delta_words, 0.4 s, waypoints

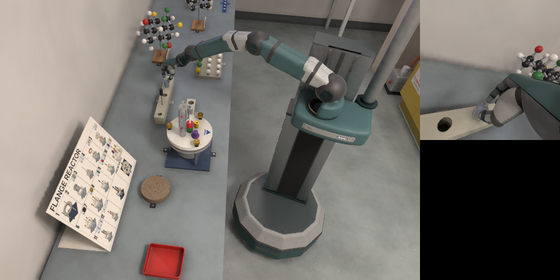R -169 1071 1386, -21 97 -10, -68 -7 73, 12, tips 15 28 124, 15 66 125, 6 43 75. Base. Camera 1173, 4 74 67, 100 -5 0

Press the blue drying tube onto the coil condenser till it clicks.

R right 0 tipaway 0 close 11t500508500i500492500m500500500 B500500500
